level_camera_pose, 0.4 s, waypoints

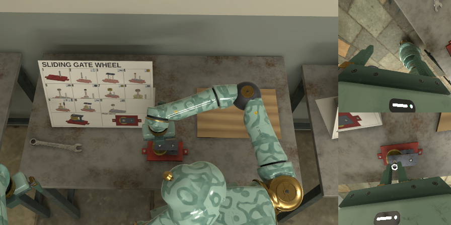R -40 1270 511, 0 100 0, 100 0 10, 16. L -442 1081 251, 0 100 0, 84 0 54, 110. Base. Camera 2222, 0 90 44, 100 0 0
R490818378500600500600500510016 L390770313500600500584500554110 B500500500

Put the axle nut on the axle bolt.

R490819378500600500600500510000 B500500501
